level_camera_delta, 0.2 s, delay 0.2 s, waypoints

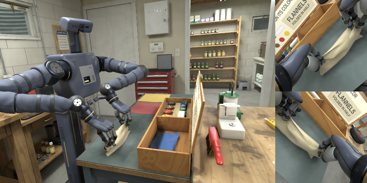R -163 404 699, 3 100 -1, 100 -3 -7, 0, tips 16 43 122, 23 55 126, 4 59 124, -13 52 122, -28 87 110. L -107 405 872, 3 100 -1, -85 4 53, 0, tips 11 -46 118, 20 -40 122, 5 -62 124, -13 -47 122, -27 -48 110. Base. Camera 432, -2 25 97, 100 7 0

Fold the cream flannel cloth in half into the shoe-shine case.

R502511499500500500500t503524488i496478490m501494497r500500500l500501499 L502510500500501500500t507486493i498511493m499503498r500500500l500500500 B500500501
